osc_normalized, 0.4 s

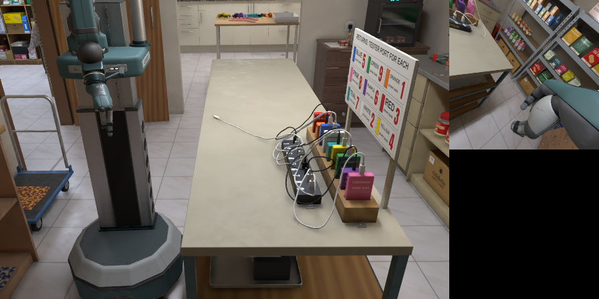R 446 139 186, 0 0 -100, 95 30 0, 17, tips 15 25 124, 15 69 125, 7 43 74. Base. Camera 1499 450 639, -89 3 -45, 4 100 -1

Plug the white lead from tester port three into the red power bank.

[-0.005, 0.006, -0.001, 0.004, 0.002, 0.016, 0.65, 0.000, 0.000, 0.000, 0.000, 0.000, 0.000, 0.000, 0.000, 0.000, 0.056, 0.003, 0.171]
